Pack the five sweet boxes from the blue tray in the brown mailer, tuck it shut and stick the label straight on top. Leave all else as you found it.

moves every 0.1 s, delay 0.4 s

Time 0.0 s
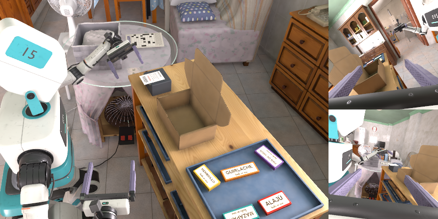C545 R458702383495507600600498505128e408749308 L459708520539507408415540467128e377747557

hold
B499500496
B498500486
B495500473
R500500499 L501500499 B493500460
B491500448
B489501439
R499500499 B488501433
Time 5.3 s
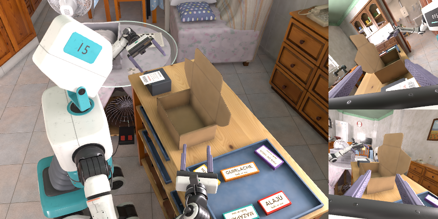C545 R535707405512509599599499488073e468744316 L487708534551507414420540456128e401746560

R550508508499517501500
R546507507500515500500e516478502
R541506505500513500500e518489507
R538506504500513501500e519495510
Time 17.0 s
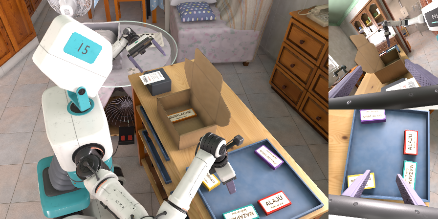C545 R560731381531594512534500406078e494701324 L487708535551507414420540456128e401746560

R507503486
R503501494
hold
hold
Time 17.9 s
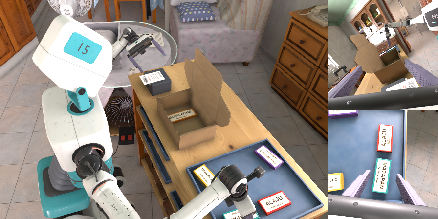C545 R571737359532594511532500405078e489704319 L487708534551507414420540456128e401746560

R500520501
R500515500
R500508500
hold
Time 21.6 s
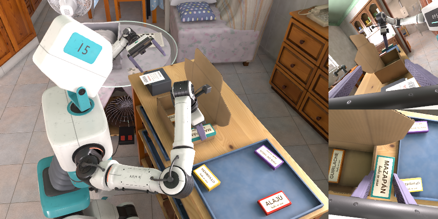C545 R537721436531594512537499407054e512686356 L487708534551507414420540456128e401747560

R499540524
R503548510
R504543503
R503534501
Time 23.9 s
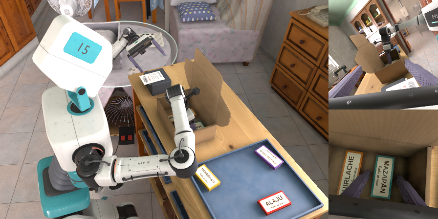C545 R534749463531594513539500408081e518695380 L487708534551507414420540456128e401746560

R498452487
R504466472
R510483457
R513494450e494504454
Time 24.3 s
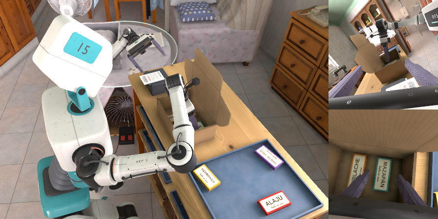C545 R532733462531594513539500408081e516688380 L487708535551507414420540456128e401746560

R514499449500499499500
R515502449
R517504449
R519505450
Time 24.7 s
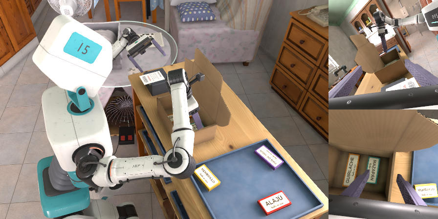C545 R535720448531594514539500408081e514683371 L487708534551507414420540456128e401746560

R521507452500501500500
R525510455500501499500
R530512457
R535513461
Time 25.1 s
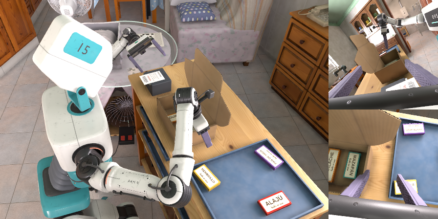C545 R542721425532594515540500408081e510688350 L487708534551507414420540456128e401747560

R538512465e492506488
R541510468500500499500
R544508470
R545509471
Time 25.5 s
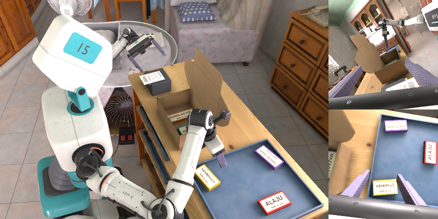C545 R555726405533593515539501408081e504696336 L487708534551507414420540456128e401747560

R545508473500500498500
R546508474
R546508473
R543508475
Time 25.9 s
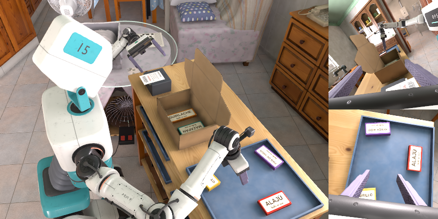C545 R574730391533593515540501408081e502698333 L487708534551507414420540456128e401747560

R539507477500501498500
R530505483
R520502490
R510500496
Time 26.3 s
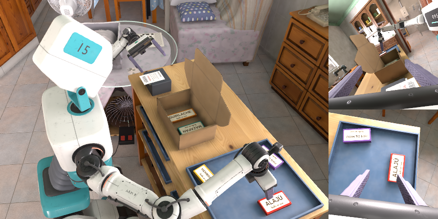C545 R594734379533593516540501408081e506699339 L487708534551507414420540456128e401747560

hold
hold
hold
R500507501
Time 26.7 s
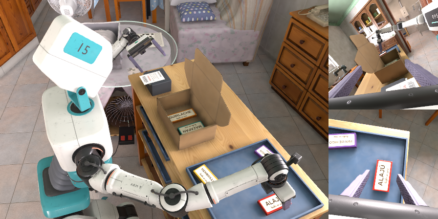C545 R605736373534593516540501408081e511698348 L487708535551507414420540456128e401747560

R500515501
R500521501
R500522501
R500520500
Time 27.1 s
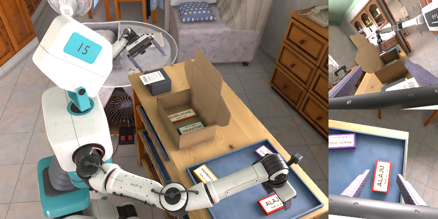C545 R605737373535592515539500408081e511698349 L487708535551507414420540456128e401747560

R500515500
R500508500
hold
R500500500
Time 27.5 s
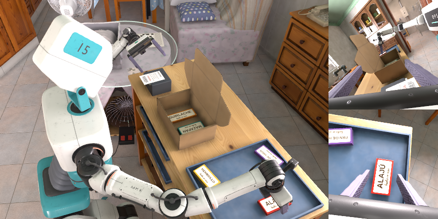C545 R605746373535592515539500408081e511702346 L487708534551507414420540456128e401747560

hold
hold
hold
R500500500500500500468
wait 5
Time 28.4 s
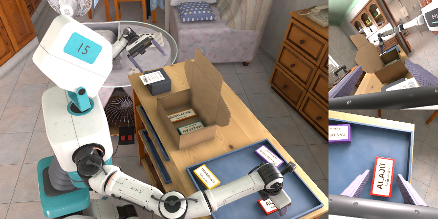C545 R605749373535592515539500408081e510704345 L487708534551507414420540456128e401747560

hold
hold
R500495500500500500490
R500487500
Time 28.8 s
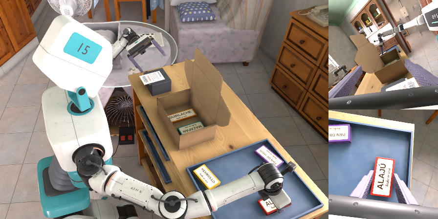C545 R605749373535592515539500408057e510704345 L487708534551507414420540456128e401747560

R495477503
R488468507
R477469514
R464480522
R457489527e484499476
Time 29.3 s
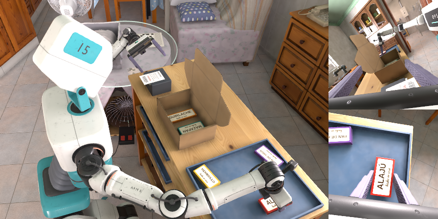C545 R605745373535592515539500408057e511703345 L487708534551507414420540456128e401747560

R455491528
R455491528
R455492528
R455492529
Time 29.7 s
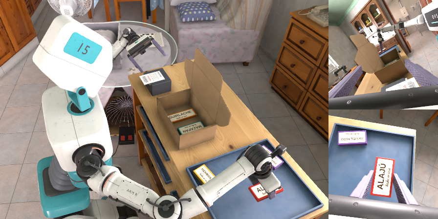C545 R593734380536592515539499408057e507700340 L487708534551507414420540456128e401747560

R455491530
R457490531
R460489534
R463488538e508486514
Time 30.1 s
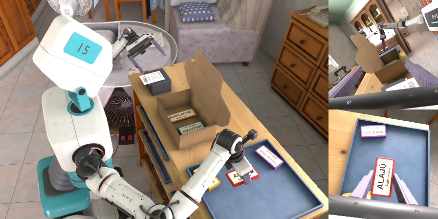C545 R573730392536592515539499408057e502699333 L487708534551507414420540456128e401747560

R467488542
R472489545
R477491548
R481494549
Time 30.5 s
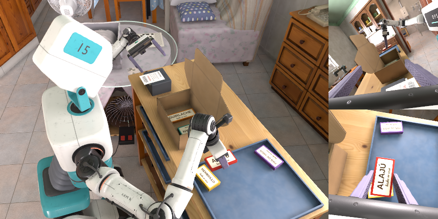C545 R554725406536592515539500408057e502697334 L487708534551507414420540456128e401747560

R483497550
R485498551
R486499551
R487504550e505489542
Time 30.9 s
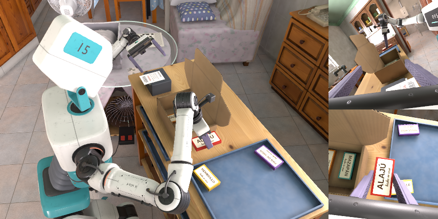C545 R542721426535592515539500408057e508690346 L487708534551507414420540456128e401746560

R489512548
R493525537
R499540522
R502543509
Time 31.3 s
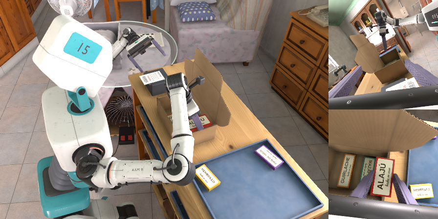C545 R535721449535593515539500408057e514685366 L487708534551507414420540456128e401746560

R503536503
R502527501
R501520500
R500511500
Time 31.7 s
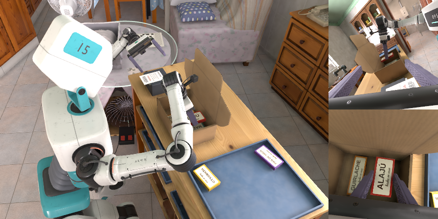C545 R533734463535592515539500408057e515686379 L487708535551507414420540456128e401747560

R500504499
hold
R500500500
hold
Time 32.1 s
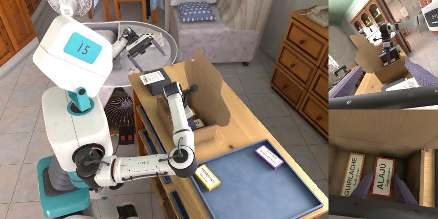C545 R534745463535592515539500408057e517693379 L487708535551507414420540456128e401747560

R500500500500500500514
hold
hold
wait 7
R499495500
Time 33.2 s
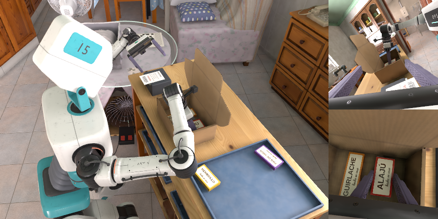C545 R534746463535592515539500408057e517693379 L487708534551507414420540456128e401747560

R498486500
R497474499
R496461498
R496456494500497500500
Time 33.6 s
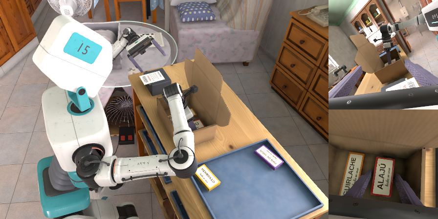C545 R534745463535592515539500408071e517693379 L487708534551507414420540456128e401747560

R497458488499492500500
R500468481499488500500
R502483477499484500500
R503494474499482500500
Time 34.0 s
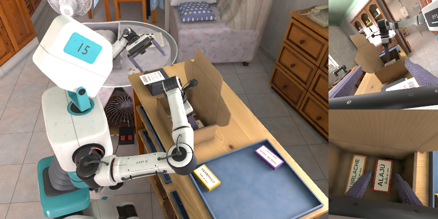C545 R532734463535592515539500408071e516688379 L487708534551507414420540456128e401747560

R504499474499481501500
R504500474499481501500
R504501474499482500500
R504501474499482500500
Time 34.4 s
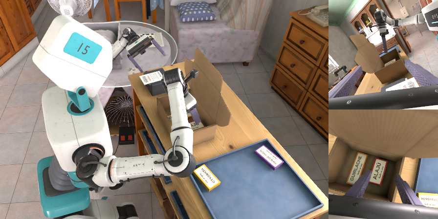C545 R532720455532592521555499417071e514684371 L487708535551507414420540456128e401747560

R504501474498481501500
R504502474498481501500e492507477
R504503475499481500500
R504503475499482500500
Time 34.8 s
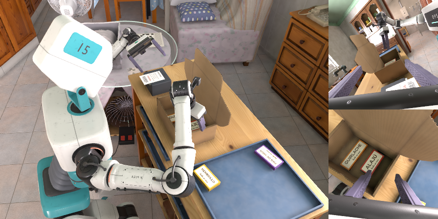C545 R534720443525593528577499436071e513690357 L487708535551507414420540456128e401747560

R505505475499482501500
R506506475499481500500
R506507475498481500500
R506507476498481500500
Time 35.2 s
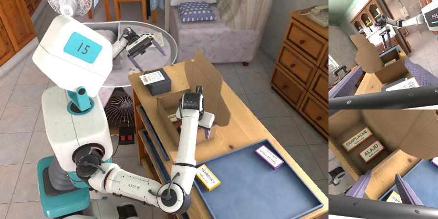C545 R536721432516593532592498461071e510694346 L487708535551507414420540456128e401746560

R506509476499481500500
R506511476499482500500
R507512476499482500500
R508512477499481500500
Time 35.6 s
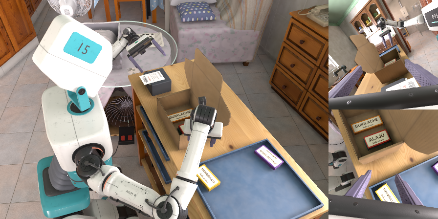C545 R538723421506594534599498489071e507698340 L487708534551507414420540456128e401746560

R507513477498481500500
R507513477498482500500
R508513477499482500500
R508512479499483500500
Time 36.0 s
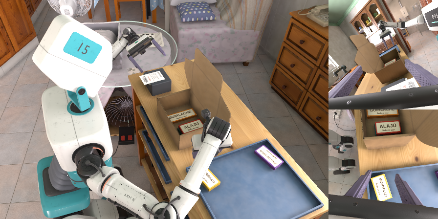C545 R542728410496594533598498517071e505702336 L487708534551507414420540456128e401746560

R506510483498486500500
R503507489499491500500
hold
hold
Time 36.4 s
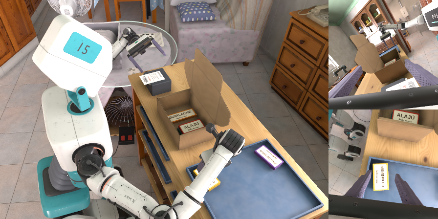C545 R545733400486595529589499545071e505704335 L487708534551507414420540456128e401746560

hold
R501507500
R501514499
R500521499
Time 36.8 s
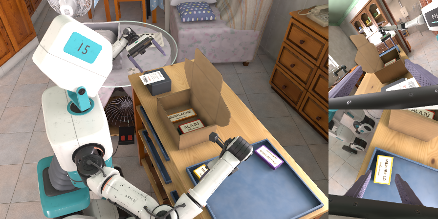C545 R547737395482595526582500557071e505705336 L487708534551507414420540456128e401746560

R500523500
R500520500
R500515500
R500508500
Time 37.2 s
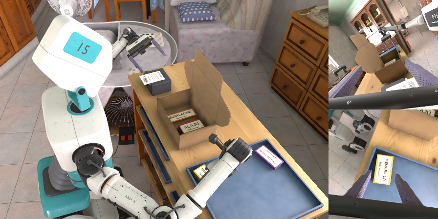C545 R547740395482595526582500557071e505706335 L487708535551507414420540456128e401746560

hold
R500500500
hold
R500500499500500500478
